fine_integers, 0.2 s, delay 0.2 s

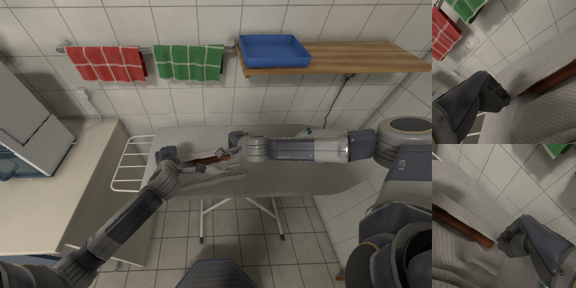R 544 -104 926, 16 3 -99, 97 16 16, 0, tips 15 39 124, 22 50 126, 5 48 125, -12 47 122, -28 48 109. L 504 131 925, 33 7 -94, -93 -17 -33, 0, tips 13 -40 125, 20 -48 125, 3 -48 125, -13 -47 122, -28 -49 109. Base. Camera 111 -5 1494, 64 -4 -77, -7 -100 0
54447,-10375,92588,19654,23085,1907,0,1456,3869,12447,2195,5010,12556,460,4808,12463,-1249,4733,12175,-2790,4843,10900,50368,13139,92487,-21947,18344,-3069,0,1261,-3986,12465,2045,-4842,12498,330,-4815,12515,-1299,-4737,12158,-2798,-4853,10929,0,0,0

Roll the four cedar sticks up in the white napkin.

53776,-10447,91940,19781,23233,1591,20,1847,6823,11017,1950,3437,11820,490,4127,12109,-1248,4804,12173,-2768,4906,10900,49675,13072,91809,-21905,18301,-3152,0,1839,-7078,11010,1931,-3329,11819,470,-3999,12106,-1296,-4785,12153,-2788,-4850,10929,-8,16,2
